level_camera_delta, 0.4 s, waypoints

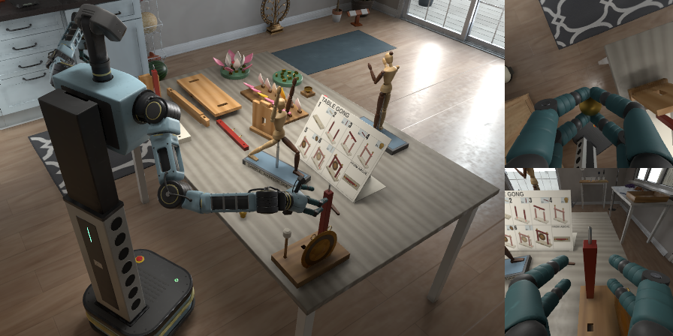R 223 1020 1129, 76 40 51, 56 0 -83, 51, tips 19 -33 131, 19 34 131, -19 34 131, -19 -34 131. L -796 993 2114, -5 99 15, 96 1 27, 0, tips 19 8 129, 19 -5 130, -19 -4 129, -19 8 130. Base. Camera 1266, 1 62 79, 100 -1 0

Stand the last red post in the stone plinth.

R535520521500500500464t500512499i500482496m500482496r500518496 L500500500t499492496i500515492m500514492r500483491 B500500500
